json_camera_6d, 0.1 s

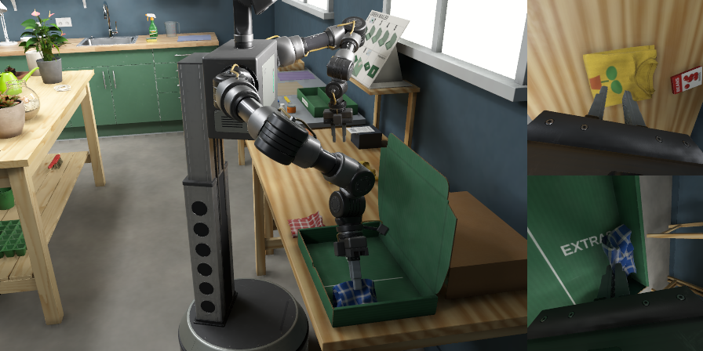R 237 279 1267, 10 99 -13, 11 -14 -98, 3. L 303 -148 1994, 11 90 42, 97 -2 -22, 28. Base. Camera 1658, -2 -91 -41
{"right": {"position": [0.237, 0.279, 1.267], "rotation": [0.989, -0.079, 0.126, 0.114, -0.143, -0.983], "gripper": 0.003}, "left": {"position": [0.303, -0.148, 1.994], "rotation": [0.196, -0.433, 0.880, 0.974, -0.016, -0.224], "gripper": 0.028}, "base": [0.000, 0.000, 0.000]}

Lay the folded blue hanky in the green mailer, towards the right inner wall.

{"right": {"position": [0.237, 0.279, 1.270], "rotation": [0.989, -0.079, 0.126, 0.114, -0.143, -0.983], "gripper": 0.005}, "left": {"position": [0.303, -0.148, 1.994], "rotation": [0.196, -0.432, 0.880, 0.974, -0.016, -0.224], "gripper": 0.028}, "base": [0.000, 0.000, 0.000]}
